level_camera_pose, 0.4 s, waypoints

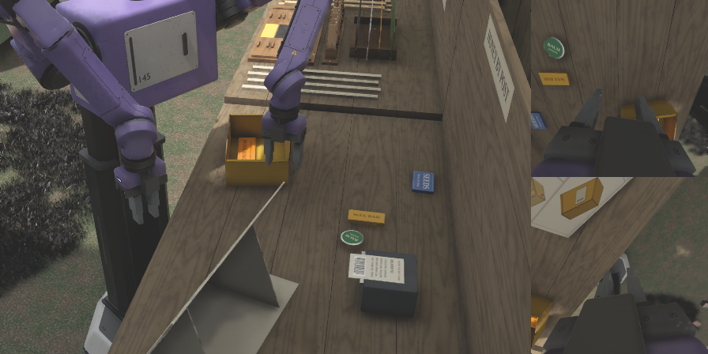R -252 848 1104, 0 100 0, -78 0 -63, 27. L 45 852 1315, 0 100 -1, -93 0 36, 61. Base. Camera 1011, 0 56 83, 100 0 0
R437712526500600500422500437027 L511713579500600499407500536061 B500500500

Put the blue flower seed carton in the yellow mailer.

L549716590503600499405503531066
